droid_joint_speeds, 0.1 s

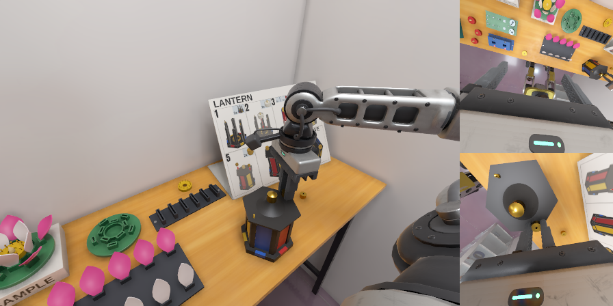R joints 39 94 -41 125 -88 87 145, 310 -385 132, 0 0 -100, 92 -40 0, 18. L joints 153 21 -123 73 -35 106 -138, 400 140 469, 0 0 -100, 0 -100 0, 110. Torso joints 364. Base. Camera 109 -56 476, 65 -52 -55, -63 -78 0

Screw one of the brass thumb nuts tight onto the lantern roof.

[-0.02, 0.00, 0.02, 0.00, 0.00, -0.01, 1.04, 1.00, 0.00, 0.00, 0.00, 0.00, 0.00, 0.00, 0.00, 0.00, 0.000, 0.000, 0.000, 0.00]
